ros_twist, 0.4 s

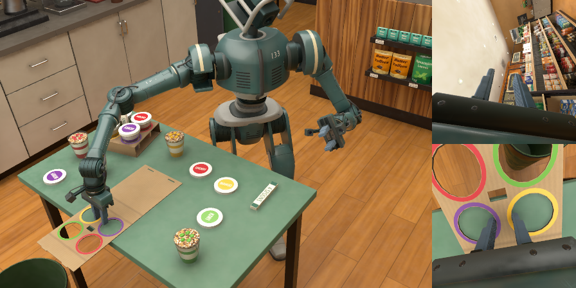R 436 -641 13, 6 -7 -100, -76 -65 0, 30. L 538 96 265, 79 -55 28, 50 29 -82, 35. Base. Camera 1545 -385 1048, -81 11 -58, 18 98 -6

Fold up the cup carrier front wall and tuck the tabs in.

right_twist: {linear: {x: 0.019, y: 0.037, z: 0.081}, angular: {x: 0.00, y: 0.00, z: 0.12}}
right_gripper: {position: 0.024}
left_twist: {linear: {x: -0.008, y: -0.027, z: 0.006}, angular: {x: 0.59, y: 0.00, z: -0.39}}
left_gripper: {position: 0.035}
cmd_vel: {linear: {x: 0.000, y: 0.000}, angular: {z: 0.000}}
